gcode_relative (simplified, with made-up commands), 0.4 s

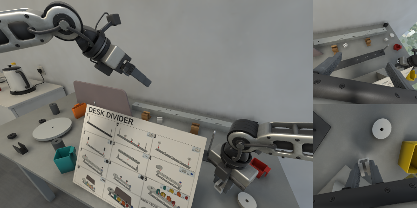R 420 -65 832, 1 0 -100, -56 -83 0, 23. L 471 249 1126, 62 -36 -70, -50 -87 0, 110. Base. Head 23 30. Camera 123 35 1263, 80 33 -51, 38 -92 0

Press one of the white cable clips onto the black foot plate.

T1 G91 G1 X-38.0 Y-43.5 Z62.6 A0.1 B0.0 C3.1 S13.3
